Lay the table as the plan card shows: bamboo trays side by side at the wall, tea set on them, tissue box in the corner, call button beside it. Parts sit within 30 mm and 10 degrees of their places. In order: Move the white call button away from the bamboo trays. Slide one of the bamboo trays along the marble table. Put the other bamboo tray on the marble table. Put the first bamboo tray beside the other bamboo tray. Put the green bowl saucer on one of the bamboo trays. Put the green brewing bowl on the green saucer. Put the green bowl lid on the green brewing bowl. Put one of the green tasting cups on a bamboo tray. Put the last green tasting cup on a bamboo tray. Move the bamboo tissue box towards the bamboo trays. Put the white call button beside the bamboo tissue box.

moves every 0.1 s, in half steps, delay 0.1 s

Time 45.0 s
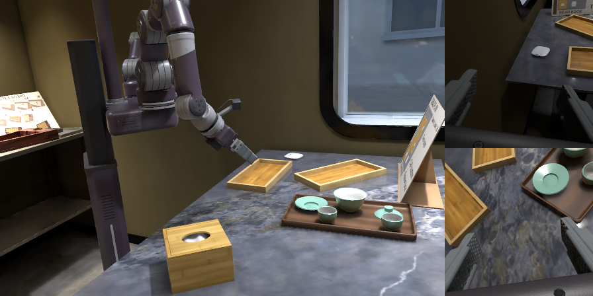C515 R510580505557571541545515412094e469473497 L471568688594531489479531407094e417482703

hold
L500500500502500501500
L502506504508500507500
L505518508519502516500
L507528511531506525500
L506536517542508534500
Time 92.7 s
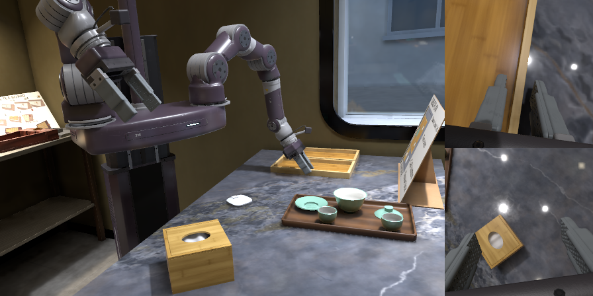C515 R462531414556582486476500403094e413441473 L579628591549583475455500411030e535512590

L484454488498502499500
L482460464498506499496
L481472431498512499500
L481484405498516499496
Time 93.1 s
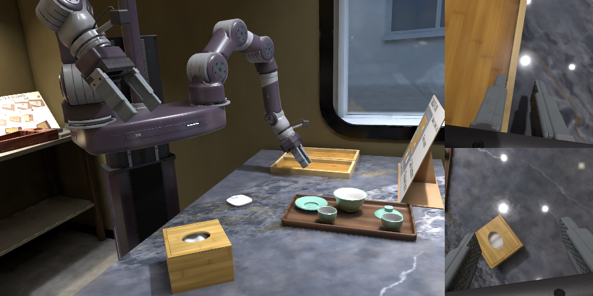C515 R462531414556582486476500403094e413441473 L575619586549583474453500412026e534504587

L479488390498518499500
L476488386499518497497
L476488386499518497500
L477488385498518499500
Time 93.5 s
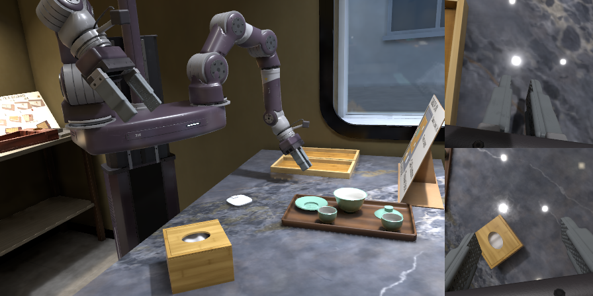C515 R462531414556582486476500403094e413441473 L570617560546582467441500419020e535501575

L477488385498518499500
L476488384497520498495
L476488386497520498500
L477490389498518499500
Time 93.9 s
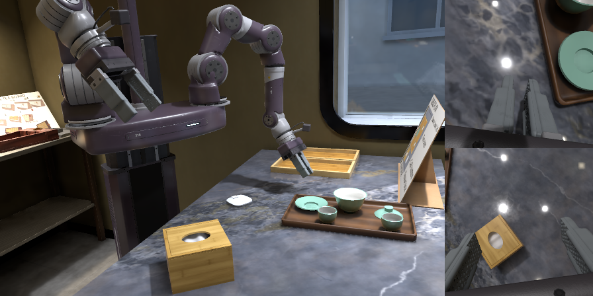C515 R462531414556582486476500403094e413441473 L566615539542582461432500427015e538498559

L478490399498516499500
L482490413497514498497
L486492436497512498500
L491494455498508499500
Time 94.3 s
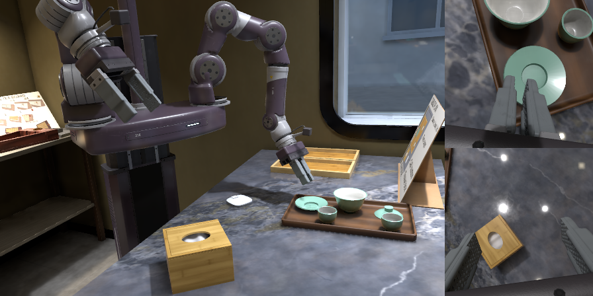C515 R462531413556582486476500403094e413441473 L562613519538581456424500435012e538497544

L495496476
hold
hold
L499498502
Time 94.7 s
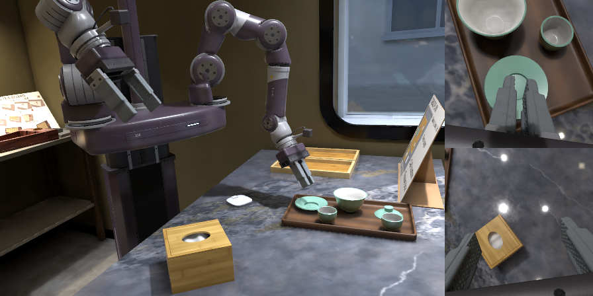C515 R462531413556582486476500403094e413441473 L561613515537581455423500437012e538497542

hold
hold
L503514495500504500500
L507532488500510500500
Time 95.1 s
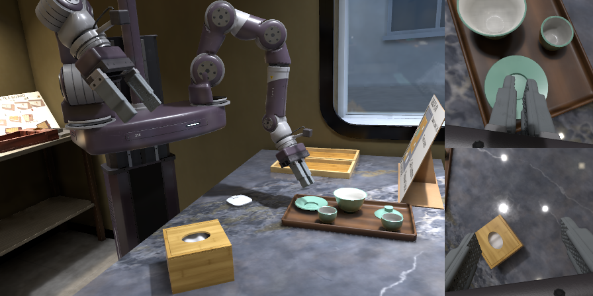C515 R462531413556582486476500403094e413441473 L561614515537581454422500437012e538498542

L509542484500512500500
L508542486500510500500
L506536490498508499500
L503530495
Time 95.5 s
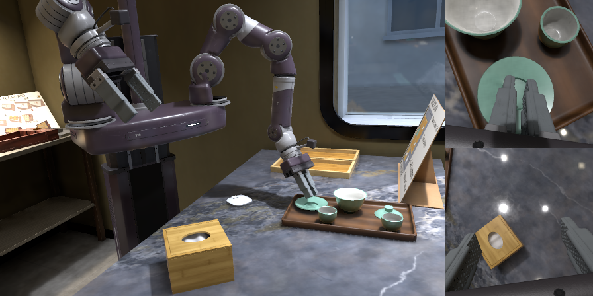C515 R462531413556582486476500403094e413441473 L563624512533581451417499444012e542507540

L499524497
L498520499
hold
L499502502502500501514
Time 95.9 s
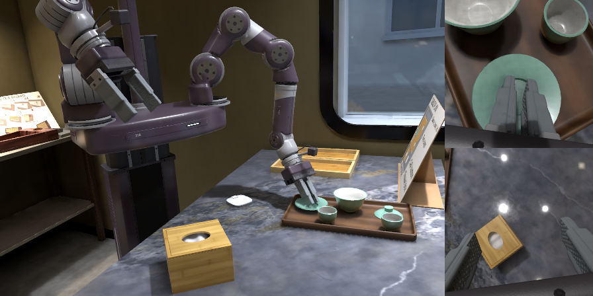C515 R462531413556582486476500403094e413441473 L563627511533581451417499444012e543512540

hold
hold
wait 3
L498482499
L499466502
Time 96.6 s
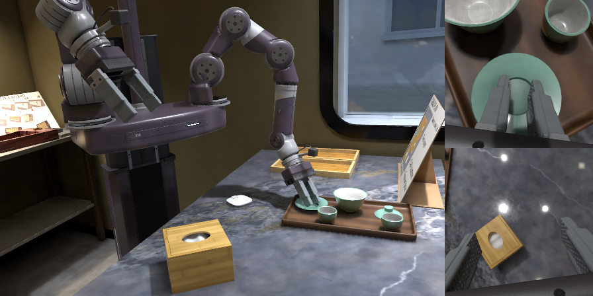C515 R462531413556582486476500403094e413441473 L563626511532581451417500444024e543510540

L504456521498494499500
L513456545498486499500
L524470574500478500500
L531488597500470500500
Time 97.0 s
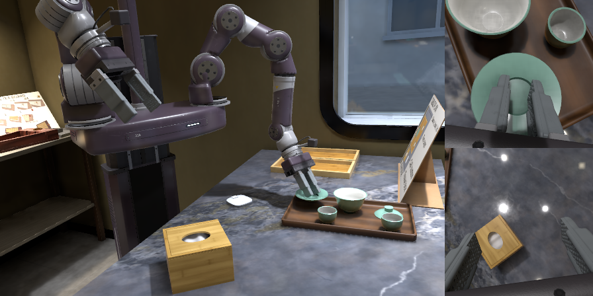C515 R462531413556582486476500403094e413441473 L565619518536581453421500439024e541503547

L535496611500466500500
L536498612500466500500
L535498614502464501500
L535498614502464501500
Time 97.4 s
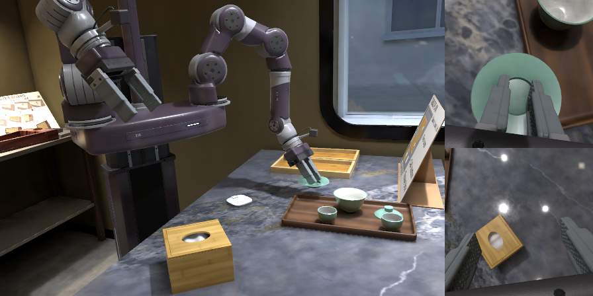C515 R462531414556582486476500403094e413441473 L573618540546581463438499422024e539502561

L535496611503464499500
L535496614503464499500
L535496614500464500500
L534498613500464500500
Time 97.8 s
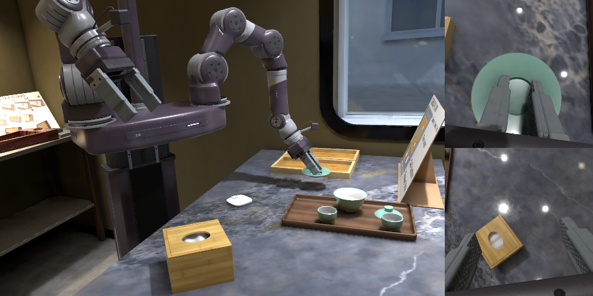C515 R462531414556582486476500403094e413441473 L582617567554581477463499407024e538503572

L534498613502464501500
L532496614502464501500
L532496614503464499500
L532496614503464499500
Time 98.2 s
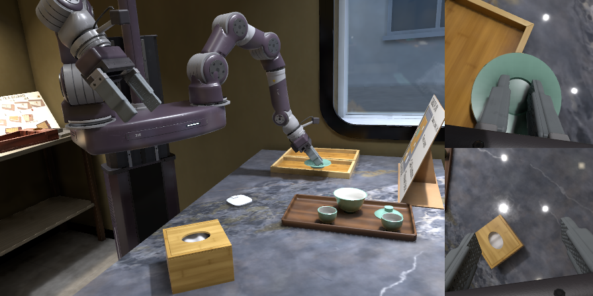C515 R462531414556582486476500403094e413441473 L588617588558581490484499401024e537505581

L532496614502464501500
L531496613500464500500
L532496614501464498500
L531494613503464499500
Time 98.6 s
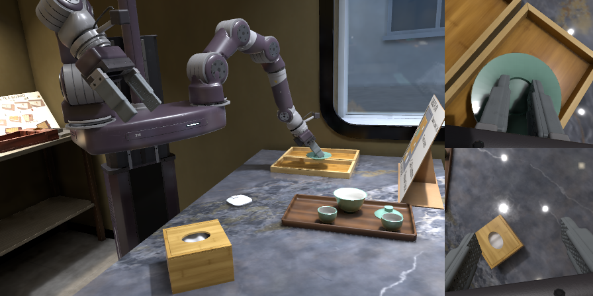C515 R462531414556582486476500403094e413441473 L596617614558581507513499401024e538509588

L531494613502464501500
L530494611502464501500
L526496601502468501500
L524496586503472499500
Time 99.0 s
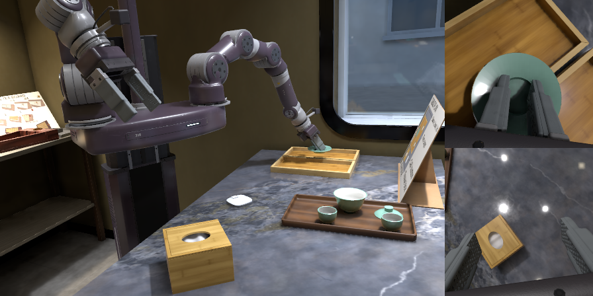C515 R462531414556582486476500403094e413441473 L603616637554581521536499407024e541514595

L516498563503480499500
L511496544501486498500
L506496522500492500500
hold
